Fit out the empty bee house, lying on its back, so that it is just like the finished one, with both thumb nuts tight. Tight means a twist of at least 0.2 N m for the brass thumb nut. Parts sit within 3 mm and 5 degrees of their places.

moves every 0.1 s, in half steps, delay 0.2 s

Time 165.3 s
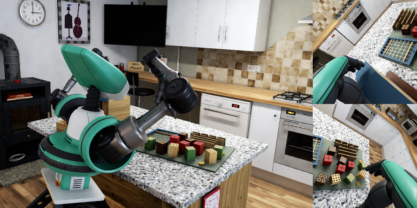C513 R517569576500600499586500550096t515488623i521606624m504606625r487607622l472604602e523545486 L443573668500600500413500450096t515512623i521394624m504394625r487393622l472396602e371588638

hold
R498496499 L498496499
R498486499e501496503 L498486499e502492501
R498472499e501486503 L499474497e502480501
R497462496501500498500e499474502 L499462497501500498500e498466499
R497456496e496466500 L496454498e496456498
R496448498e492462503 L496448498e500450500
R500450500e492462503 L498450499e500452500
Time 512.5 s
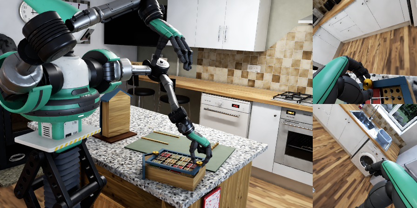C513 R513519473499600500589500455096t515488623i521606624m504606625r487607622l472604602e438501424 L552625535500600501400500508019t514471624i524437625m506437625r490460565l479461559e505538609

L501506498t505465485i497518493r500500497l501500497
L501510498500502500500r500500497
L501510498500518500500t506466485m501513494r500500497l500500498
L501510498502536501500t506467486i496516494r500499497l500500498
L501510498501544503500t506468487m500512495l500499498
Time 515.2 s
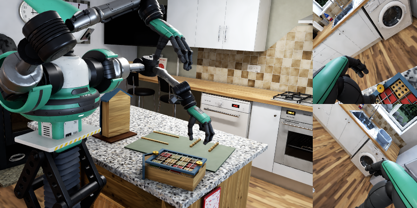C513 R513519473499600500589500455096t515488623i521606624m504606625r487607622l472604602e438501424 L546597534500600502416499555050t515486625i524420626m506421625r490460564l479460557e491535624

L466502497l500500501
hold
hold
hold
hold
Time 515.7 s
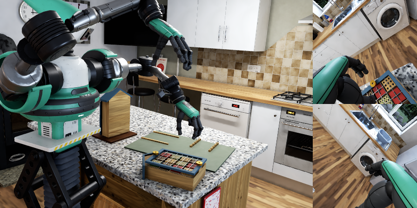C513 R513519473499600500589500455096t515488623i521606624m504606625r487607622l472604602e438501424 L537595533500600502416499554051t515486625i523420626m506421625r490460566l478460559e489536626

L498500499
hold
hold
hold
hold
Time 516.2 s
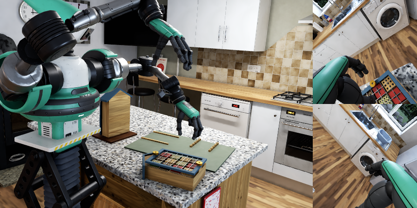C513 R513519473499600500589500455096t515488623i521606624m504606625r487607622l472604602e438501424 L537595533500600502416499555051t515486625i523420626m506421625r490460566l478460559e489536626

hold
hold
hold
hold
hold
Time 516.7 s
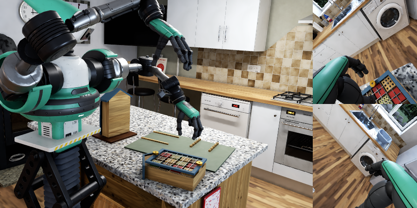C513 R513519473499600500589500455096t515488623i521606624m504606625r487607622l472604602e438501424 L537595533500600502416499555051t515486625i523420626m506421625r490460566l478460559e489536626

done
